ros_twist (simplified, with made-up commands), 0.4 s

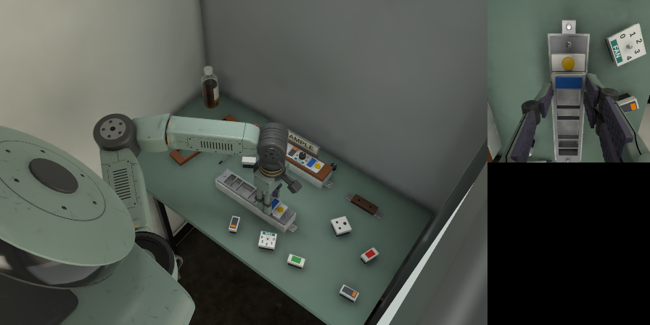R 641 18 72, 0 0 -100, -100 -4 0, 41. Base. Camera 94 -374 1130, 45 40 -80, 65 -76 -1

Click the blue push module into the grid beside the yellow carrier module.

twist: {linear: {x: 0.000, y: 0.000, z: -0.037}, angular: {x: 0.00, y: 0.00, z: 0.00}}
gripper: {position: 0.031}
cmd_vel: {linear: {x: 0.000, y: 0.000}, angular: {z: 0.000}}
